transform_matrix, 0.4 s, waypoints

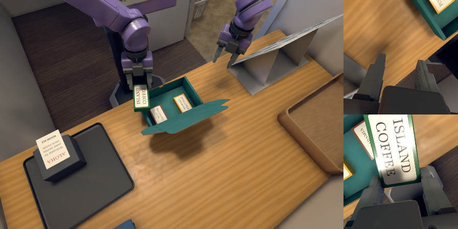R 376 -109 151, 20 -8 -98, -34 -94 1, 55. L 443 190 207, 0 -9 -100, -77 -64 5, 44. Base. Camera 748 -216 713, -35 25 -90, 46 89 7
right matrix: 0.917 -0.343 0.203 0.376 -0.334 -0.939 -0.080 -0.109 0.218 0.006 -0.976 0.151; gripper: 0.055
left matrix: 0.642 -0.767 0.002 0.443 -0.764 -0.639 -0.088 0.190 0.069 0.055 -0.996 0.207; gripper: 0.044
base: 0.000 0.000 0.000

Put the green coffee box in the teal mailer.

right matrix: 0.978 0.006 0.210 0.385 0.006 -1.000 -0.001 -0.018 0.210 0.003 -0.978 0.118; gripper: 0.053
left matrix: 0.649 -0.761 0.002 0.443 -0.758 -0.647 -0.086 0.190 0.067 0.054 -0.996 0.207
base: 0.000 0.000 0.001
